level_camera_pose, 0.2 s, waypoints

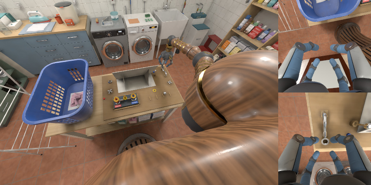R 296 757 856, -1 100 -2, -84 0 55, 60, tips 0 -40 179, 40 0 179, 0 40 179, -40 0 179. L -587 350 16, 0 100 0, 67 0 74, 60, tips 0 40 178, 40 0 178, 0 -40 179, -40 0 178. Base. Head -28 58. Camera 1657, 0 85 52, 100 0 0
R574689464499600498416500555060t500500500i500500500m500500500r500500500 L353588254500600500567500574060t500500500i500500500m500500500r500500500 B500500500 E500500

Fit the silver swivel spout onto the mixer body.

R574693464500600500416500555061m500499500 Lm500499500
